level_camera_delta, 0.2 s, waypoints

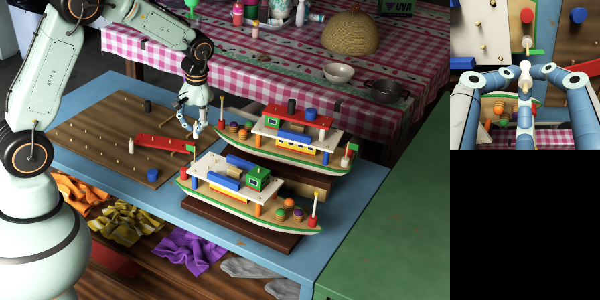R -59 904 1401, 0 100 0, -46 -1 89, 12, tips 0 -14 146, 12 7 146, -12 6 146. Base. Camera 1124, 1 57 82, 100 -3 0

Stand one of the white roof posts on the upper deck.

R553522457499502499488t500507497i491495495m509495495 B500500500
